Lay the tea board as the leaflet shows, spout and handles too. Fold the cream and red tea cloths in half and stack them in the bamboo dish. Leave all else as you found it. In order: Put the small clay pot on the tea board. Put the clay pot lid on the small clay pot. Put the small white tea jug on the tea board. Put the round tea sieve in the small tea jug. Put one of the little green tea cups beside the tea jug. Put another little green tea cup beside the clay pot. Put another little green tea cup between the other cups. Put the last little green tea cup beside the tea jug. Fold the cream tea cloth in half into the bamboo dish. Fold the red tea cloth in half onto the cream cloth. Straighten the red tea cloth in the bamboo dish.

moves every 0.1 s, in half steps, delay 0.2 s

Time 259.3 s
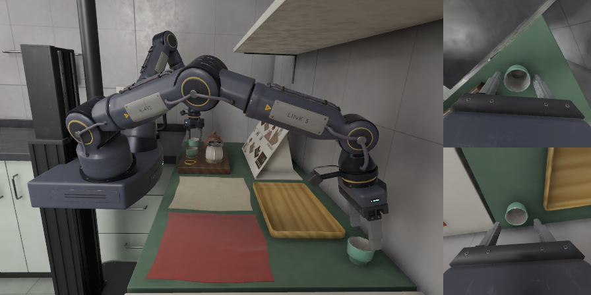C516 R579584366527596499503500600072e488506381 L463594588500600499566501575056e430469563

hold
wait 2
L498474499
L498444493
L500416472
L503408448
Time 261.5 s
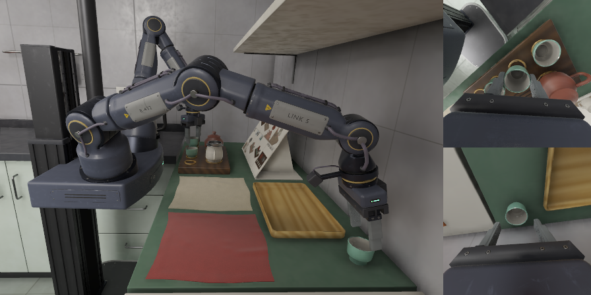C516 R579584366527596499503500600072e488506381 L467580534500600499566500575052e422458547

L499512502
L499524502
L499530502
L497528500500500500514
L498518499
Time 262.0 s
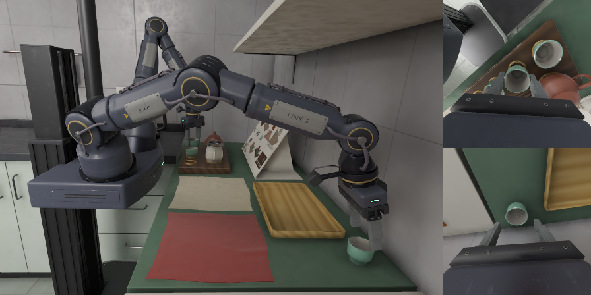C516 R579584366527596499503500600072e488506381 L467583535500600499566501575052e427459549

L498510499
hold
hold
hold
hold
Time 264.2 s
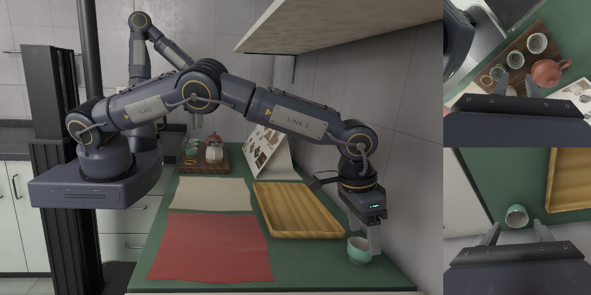C516 R579589365527596499503500600072e489510380 L470563533500600499566501575036e410455541

R499512502
R499502502
R497500500
hold
hold
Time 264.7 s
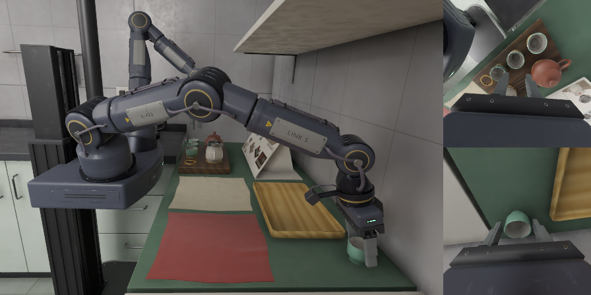C516 R579594366527596499503500600053e490512380 L470563533500600499566501575036e410455541

hold
hold
R496468505
R490440513500498500500
R465434541500482500500
R440450572500466500500
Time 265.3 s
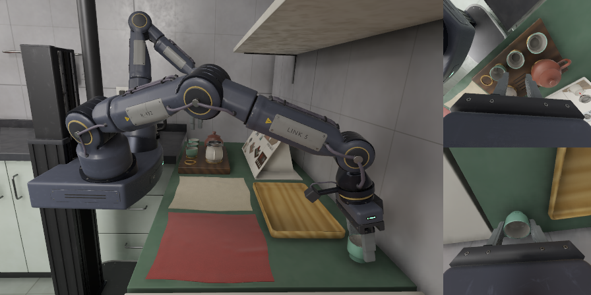C516 R578588366527596499503500600052e488507380 L471563533500600500566501575036e410455541

R424470593500458500500
R420488597500456500500
R416496599502456501500e457446493
R417496600502456501500
R414496601502454501500
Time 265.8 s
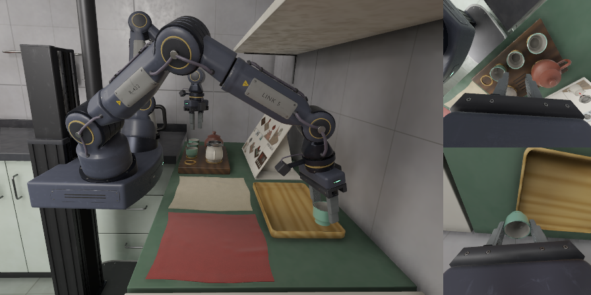C516 R560582389526596509467500595052e476486380 L470563533500600499566501575036e410455541

R416496599500454500500
R414496601500454500500
R414498601500456500500
R417498600502456501500
R417496598500456503500
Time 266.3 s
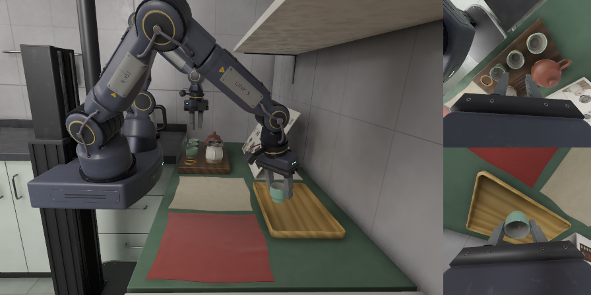C516 R538581416521596518432501573052e468476382 L470563533500600499566501575036e410455541

R416496599500454503500
R413496599500454500500
R415498596500456500500
R415496596500456500500
R415496596502456501500
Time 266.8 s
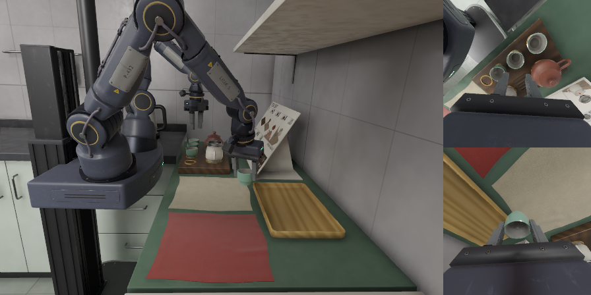C516 R516581442511596525408500540052e466472388 L470563534500600499566501575036e410455541

R415496596502456501500
R417498595500456500500
R413498597500454500500
R413496597500454500500
R413496597502456501500
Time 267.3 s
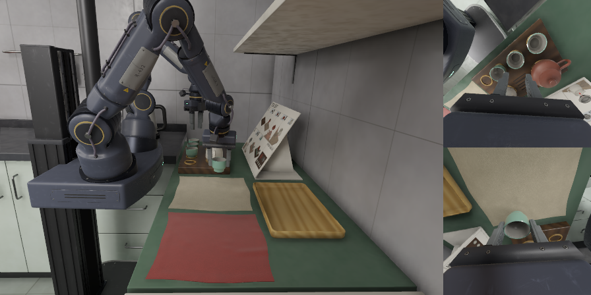C516 R494580467500596527400500500052e469471399 L470563534500600499566501575036e410455541

R417496595502456501500
R415496596502456501500
R422496588500460500500
R433498572500466500500
R458498543500478500500
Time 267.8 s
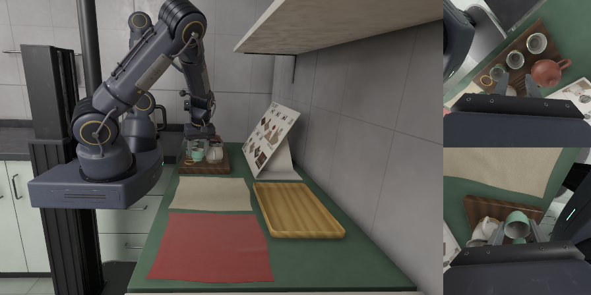C516 R472580492489596525408500462052e473474417 L470563534500600499566501575036e410455541

R483498515
hold
hold
hold
hold
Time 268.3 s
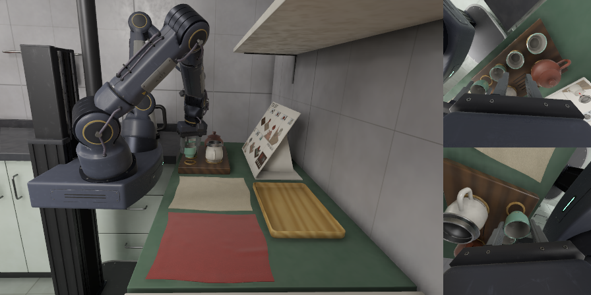C516 R467580498487596524412499453052e474475422 L470563534500600499566501575036e410455541

hold
R500500497
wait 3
R498512499
R500524500
R500530500
R500526500501500498514
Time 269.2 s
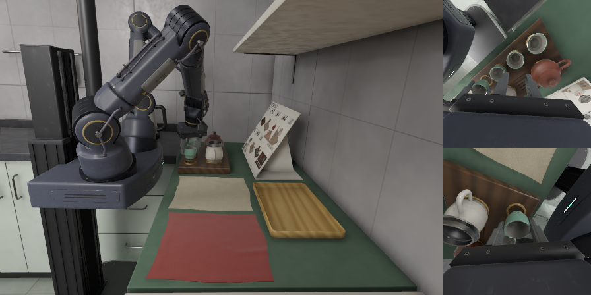C516 R467582498487596524412499453052e475476424 L470563534500600499566501575036e410455541

R498518499
R497510498
hold
hold
hold
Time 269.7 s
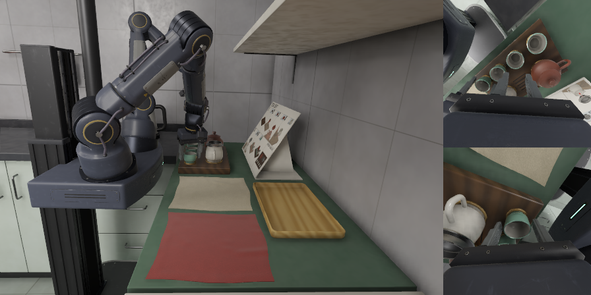C516 R467587498487596524412500453066e476478426 L470563534500600499566501575036e410455541

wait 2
R500472497 L491506470500512500500
R503448490500500500470e492484463 L486514438500524500500
R512450456496506499500 L482522407501534498500
R525472418491514498500 L485526388500540500500
R531496394490518497500 L494528383500544500500
